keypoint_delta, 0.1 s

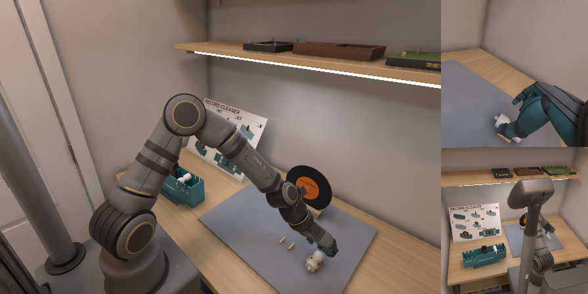R 283 557 416, 25 94 24, 69 0 -73, 28, tips 13 11 105, 12 68 105, 5 36 62. Base. Camera 627, 0 49 87, 100 0 0

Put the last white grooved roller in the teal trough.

R499525502500501501506500494t500500500i500500500m500500500
